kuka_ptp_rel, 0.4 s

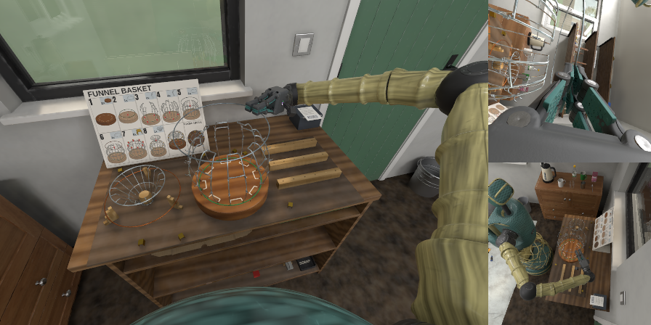R joints 109 42 53 86 25 -96 158, 704 -139 1125, -61 77 17, 10 -13 99, 2. Torso joints 606. Base. Head -9 44. Camera 131 -15 1458, 71 -11 -70, -16 -99 0

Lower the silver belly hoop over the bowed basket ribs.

PTP_REL {A1 -2.90, A2 0.70, A3 -0.62, A4 -0.54, A5 -2.23, A6 -0.90, A7 -2.69}
GRIP(0.0)
